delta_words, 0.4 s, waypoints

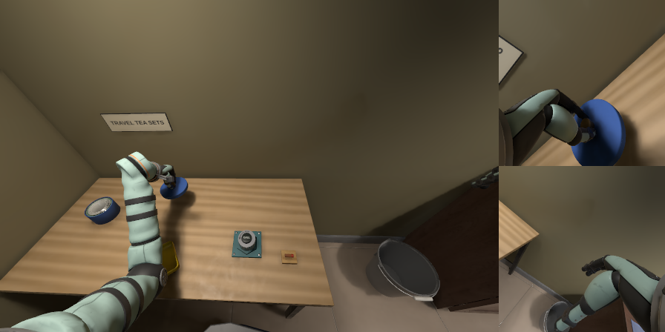R 435 263 169, 0 100 0, 20 0 98, 81, tips 13 -10 103, 18 89 104, 3 90 105. L -315 478 432, 0 100 1, 5 1 -100, 8, tips 13 -23 105, 14 -49 106, 5 -38 53. Base. Camera 603, -2 68 74, 100 4 0

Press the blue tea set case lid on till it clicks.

R right 0 tipaway 0 L left 150 down 1 near 24 ccw 13 close 8t502484496i501514495m500500500 B500500500
